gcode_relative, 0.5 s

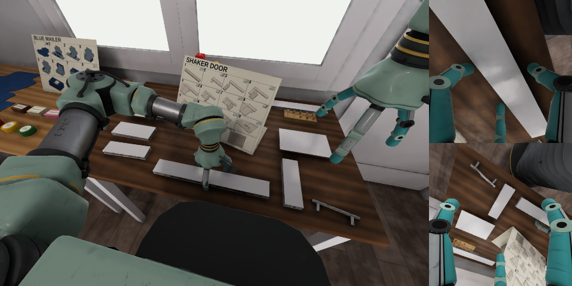R 403 -205 288, 0 0 -100, 0 100 0, 142, tips 0 -82 147, 71 41 147, -71 41 147. L 400 102 26, 0 0 -100, -100 1 0, 99, tips 0 58 147, 50 -29 147, -50 -29 147. Base. Head 13 48. Camera 103 18 531, 65 15 -75, 23 -97 0

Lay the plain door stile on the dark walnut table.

T2 G91 G1 X0.7 Y0.2 Z-1.1 A0.0 B0.0 C0.0 S91.5
T2 M100 (thumb) 0.0 -5.3 -0.5
T2 M100 (index) -3.3 2.2 0.0
T2 M100 (middle) 3.4 2.1 0.0
